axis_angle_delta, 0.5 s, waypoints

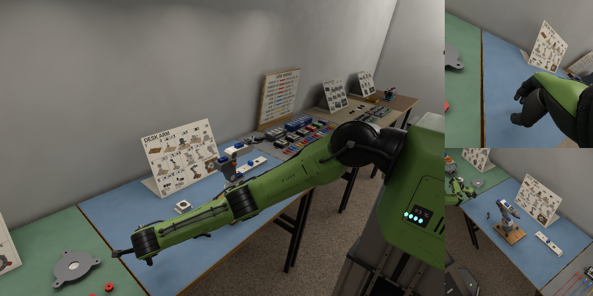R 358 -600 77, -7 -4 -100, -61 -79 7, 29, tips 15 25 124, 24 69 126, 6 69 125, -10 40 66. Base. Camera 675 -23 826, -65 -60 -46, -70 71 6

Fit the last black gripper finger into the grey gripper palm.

position: 0.0 -0.1 -0.1; rotation: 0.35 0.94 0.02 0.5; gripper: 2.8; thumb: 0.0 0.0 0.0; index: 0.0 0.0 0.0; middle: 0.0 0.0 0.0; ring: 0.0 0.0 0.0
base: -8.4 -0.6 8.9
